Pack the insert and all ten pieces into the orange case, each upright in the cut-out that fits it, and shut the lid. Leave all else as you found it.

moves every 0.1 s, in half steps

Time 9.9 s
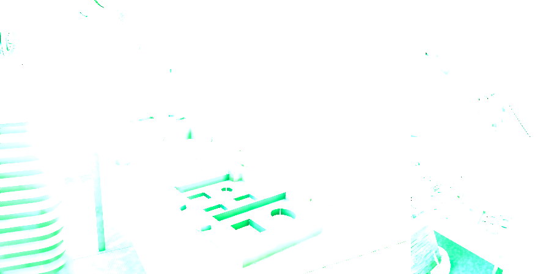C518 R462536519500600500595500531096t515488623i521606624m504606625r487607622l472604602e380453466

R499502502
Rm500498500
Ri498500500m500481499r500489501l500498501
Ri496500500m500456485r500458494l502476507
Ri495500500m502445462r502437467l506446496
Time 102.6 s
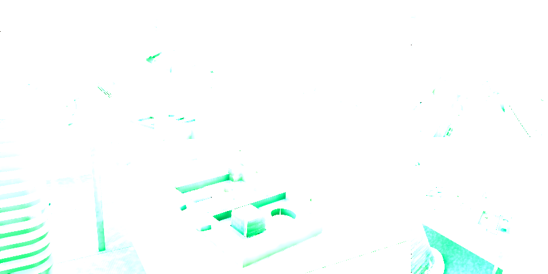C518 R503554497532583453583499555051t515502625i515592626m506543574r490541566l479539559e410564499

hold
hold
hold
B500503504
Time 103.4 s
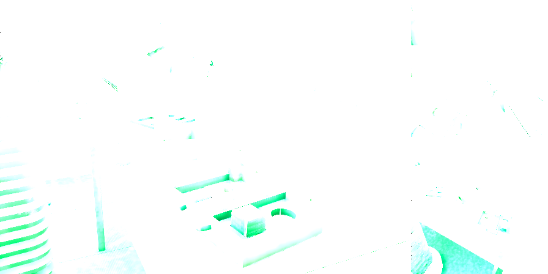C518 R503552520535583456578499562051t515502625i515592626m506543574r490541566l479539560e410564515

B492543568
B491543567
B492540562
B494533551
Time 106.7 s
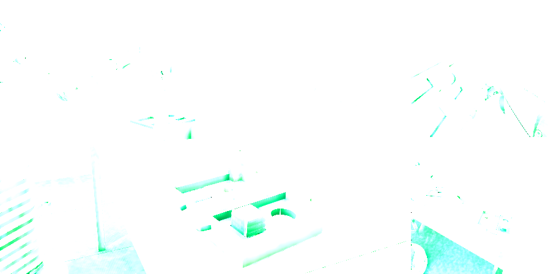C518 R451585686549581468554500584021t515522625i515572626m506543574r490541566l479539560e365576628

R488582524499520498500t500503499i500493499l500500499
R490562517499516498500t500502500i500499500l500501500
R493544512499510498500l500501500
R497522505i500502500l500500501
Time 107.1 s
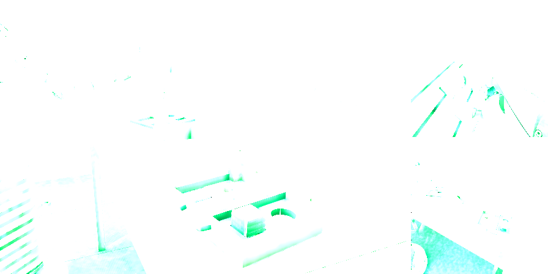C518 R449600690545580461565500576018t515524624i515569626m506543574r490541566l479540559e360576632

R497512503500502500500
hold
hold
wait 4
R499500498
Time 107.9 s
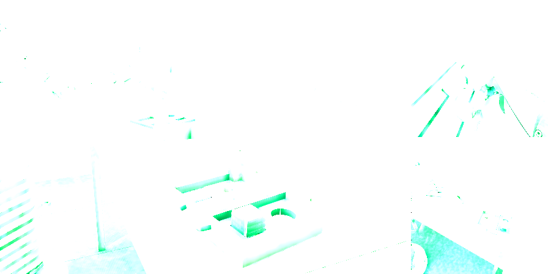C518 R449602690545580461566500575018t515523625i515570625m506543574r490541566l479539560e360576632

hold
hold
hold
R504524493
R511548487
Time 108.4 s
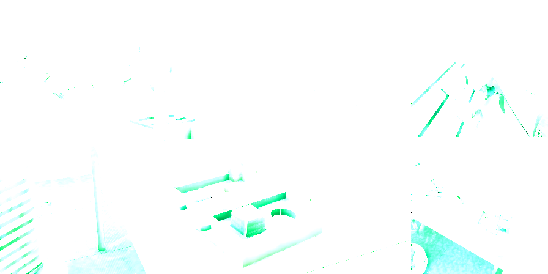C518 R449603690545580461566500575018t515523625i515570625m506543574r490541566l479539560e360576632

R514562484
R513554486499500498500
R509542489
R506532492
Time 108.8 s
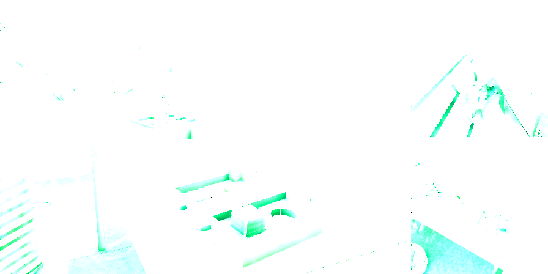C518 R452614687545580460566500575018t515523625i515570625m506543574r490541566l479539560e361577630

R503518495
hold
hold
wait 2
Rt500506500i500495500
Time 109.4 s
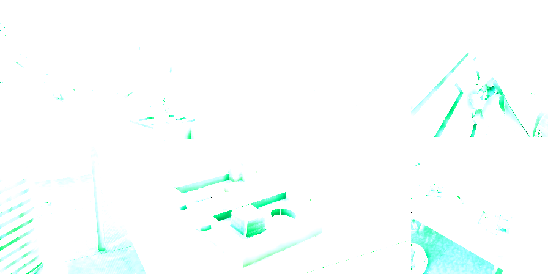C518 R453616686545580460566500575018t515524625i515569625m506543574r490541566l479539560e361577630

hold
Rt500506500i500495500
Rt500505500i500495500
Rt500505500i500495500
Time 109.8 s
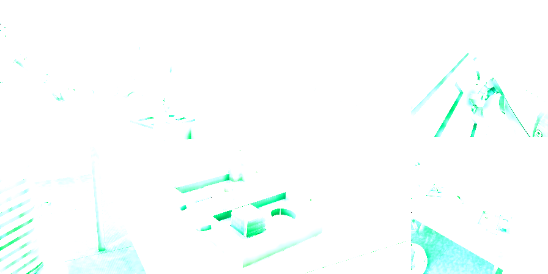C518 R453616686545580460566500575008t515530625i515564626m506543574r490541566l479539560e361577630

Rt500505500i501494500
Rt500505500
Rt500505498i501494498l500500499
Rt501515494i502484494m500500498r500500498l500500498
Rt502525490i504475489m500500497r500500497l501500497
R498496501t503528488i505473488m500500497
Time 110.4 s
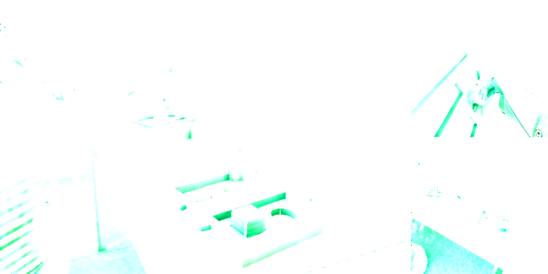C518 R453617686545580460566500575002t515534624i516560625m506544572r490541564l479539558e361577630

R498476501m500500497r500500497l501501497
R499450498500498500500m500500497r500500497
R505418495500496500500m500500497l500500498
R506398492500494500500i505473487m500500497r500500497l500500498
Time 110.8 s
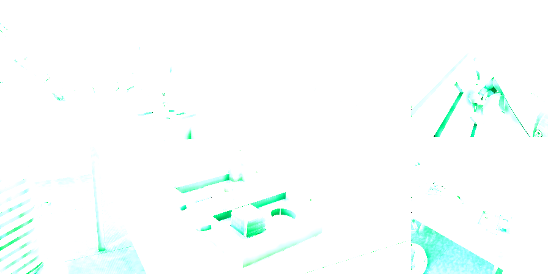C518 R453610686546580461565500576002t515535624i516560625m507544569r490541561l479540555e362577629

R510382491500492500500
R510382491500492500500m500500497r500501497l500501498
R512384490500492500500
R512386490500492500500m500500497r499501498l500501498
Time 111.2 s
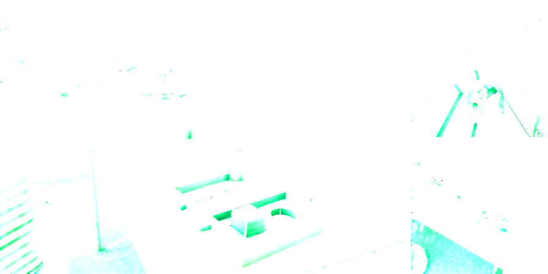C518 R456585684548580464561500580002t515535624i517560625m507544565r491541558l479541553e367572629

R514382490500490500500
R513380488500490500500
R513384488500492500500m500501499r500501499l500501499
R511386488500492500500
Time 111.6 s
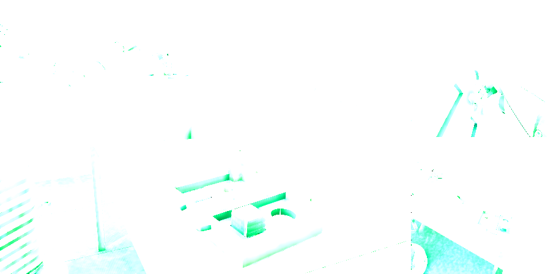C518 R459561682550580467555500583002t515535624i517560625m507544563r490542557l478541551e374562632

R511384488500492500500
R511386488500492500500
R511392488500492500500
R510404491500494500500
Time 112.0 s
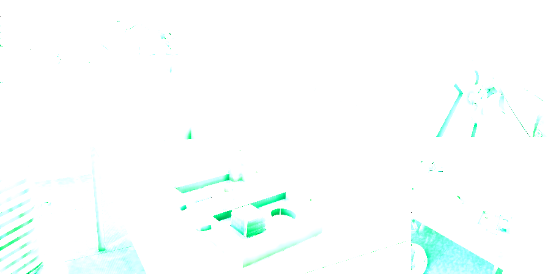C518 R462538680552580470550500586002t515535624i517560625m507545563r490542556l478542551e379548636

R506424492499496498500
R503444495499496498500
R499470496
hold
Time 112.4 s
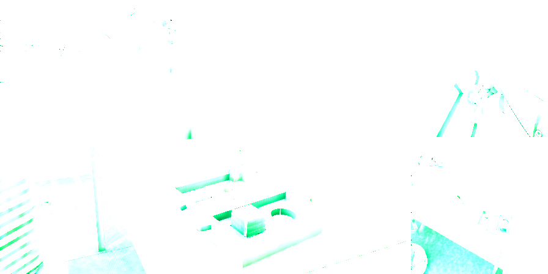C518 R464526679553580471548500588002t515535624i517560625m507545563r490542556l478542551e380539638

hold
hold
Rt504527488r500501500
hold
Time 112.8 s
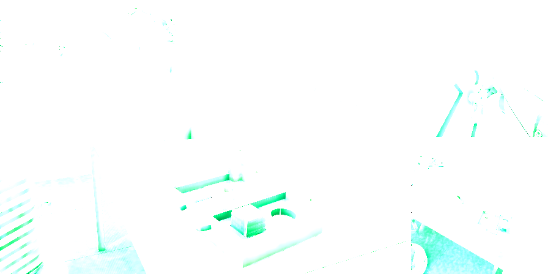C518 R464526679553580471548500588002t516535624i517560625m507545563r490543556l478542551e380539638

hold
hold
B499497496
B498491485
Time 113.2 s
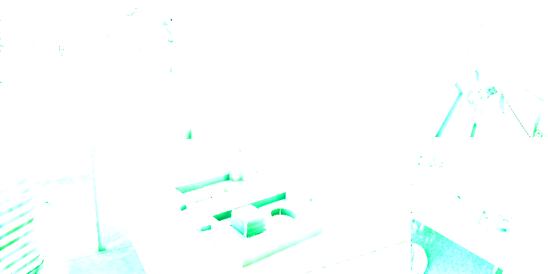C518 R464526679553580471548500588002t516535624i517560625m507545563r490543556l478542551e381539638

B495481469
R502500493 B493471454
B490464441
B489460435
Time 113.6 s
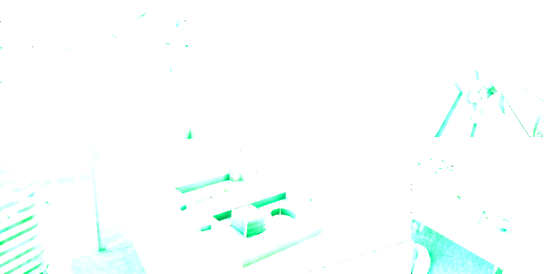C518 R483527641548580463561500579002t516535624i517560625m507545563r490543556l478542551e392539618

R496500499 B489459433
B490463439
B491467445
B493475458
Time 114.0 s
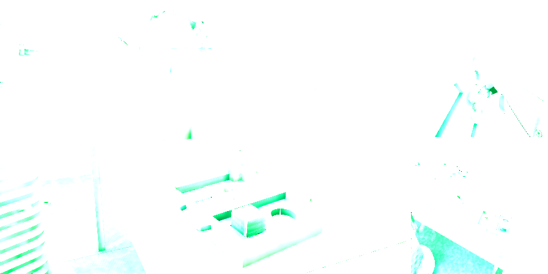C518 R498527595541580456573500568002t516535624i517560625m507545563r490543556l478542551e405539585

B496484473
B499493488
B501492487
B502484473
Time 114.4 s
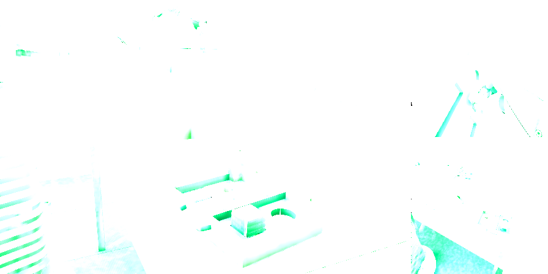C518 R500526582539579453577500564002t516535624i517560625m507545563r490543556l478542551e408539575

B503472456
B504463442
B504457434
B503457432
